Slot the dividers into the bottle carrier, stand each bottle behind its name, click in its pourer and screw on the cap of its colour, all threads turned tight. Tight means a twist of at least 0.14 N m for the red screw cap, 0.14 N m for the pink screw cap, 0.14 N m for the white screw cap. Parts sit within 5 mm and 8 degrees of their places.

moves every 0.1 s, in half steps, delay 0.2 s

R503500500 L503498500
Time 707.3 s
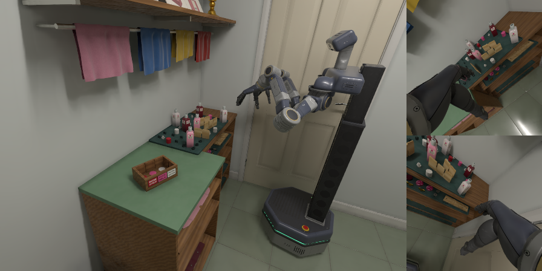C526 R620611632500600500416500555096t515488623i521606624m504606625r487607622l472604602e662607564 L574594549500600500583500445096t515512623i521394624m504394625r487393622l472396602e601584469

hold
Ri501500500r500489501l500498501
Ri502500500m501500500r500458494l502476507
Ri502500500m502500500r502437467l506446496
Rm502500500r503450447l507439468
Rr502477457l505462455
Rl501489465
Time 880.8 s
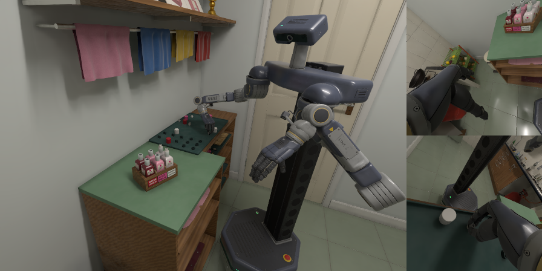C526 R519660590500600500565500424004t515537624i524555625m506557625r490540563l479540557e571593597 L560602393500600500596500527096t515512623i521394624m504394625r487393622l472396602e638601370

R461454437500514500500t501509497i499494498m499495498r500500497l500500498e476460511
R450456419500518500500r500500497l500500498e470482502
R447460413500520500500t501510497i498494498m500495498l500500498e465496495
R445462412497520500500t501511497i498494498m500494498r500501497l500501498e461502491
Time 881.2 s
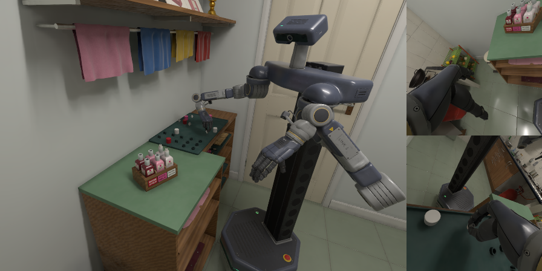C526 R511651578500600501557500418003t515537624i524554625m506557625r490540560l479540554e566585599 L560602393500600500596500527096t515512623i521394624m504394625r487393622l472396602e638601370

R445464412497520500500t501512496i498493497m500493497l500501498e456500490
R445466412497520500500l500501498e453500488
R444466414499520502500t501513495i498492497r499501499e450500485
R445466412499520502500e445498482
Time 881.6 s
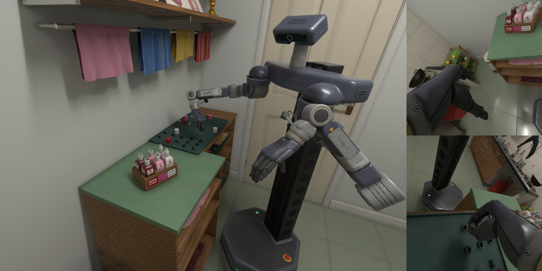C526 R498643558501600499544499410003t515537624i524554625m506557625r490541557l478541552e556585597 L560603393500600500596500527096t515512623i521394624m504394625r487393622l472396602e638601371

R445466412497520500500e449506477
R445466412497520500500t501513496r500502499
R445468412497522500500
R445468415499522502500
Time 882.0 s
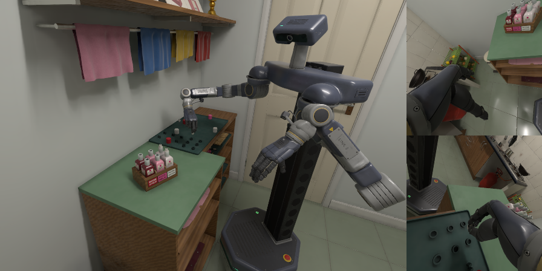C526 R487636541501600498531498405003t515537624i524553625m506557625r490542556l478541551e544586592 L560603393500600500596500527096t515512623i521394624m504394625r487393622l472396602e638601371

R445466415499520502500e444486468
R445466412499520502500e442482464
R445466412499520502500e440482457
R445466412497520500500e442480454
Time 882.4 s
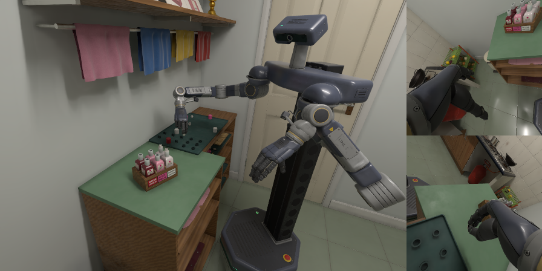C526 R475629522501600498516497401003t515537624i524553625m506557625r490543556l478541551e531583584 L560602393500600500596500527096t515512623i521394624m504394625r487393622l472396602e638601371

R444466414497520500500e443476449
R445466415499520502500e447478444
R445466415499520502500e450472441
R445470412499520502500
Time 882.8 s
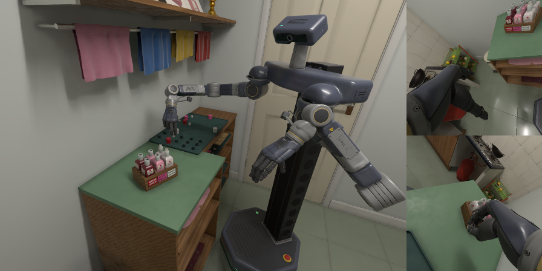C526 R460621499501600496499496400003t515537624i524553625m506557625r490543556l478541551e518578573 L560603393500600500596500527096t515512623i521394624m504394625r487393622l472396602e638601371

R445474412499520502500
R445484412499520502500
R445504415499520502500
R454524432500518503500
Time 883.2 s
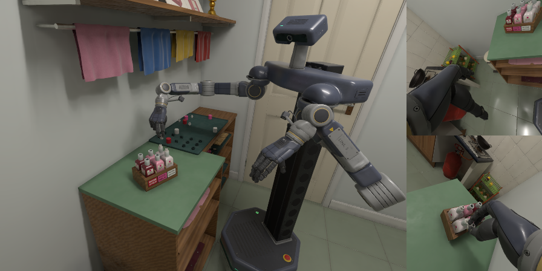C526 R449616482500600495485496401003t515537624i524553625m506557625r490543556l478541551e508573557 L560603393500600500596500527096t515512623i521394624m504394625r487393622l472396602e638601371

R475542461e490512456
R492538488500504503500e495512481
R500518500e500506497
R503504503500500500500
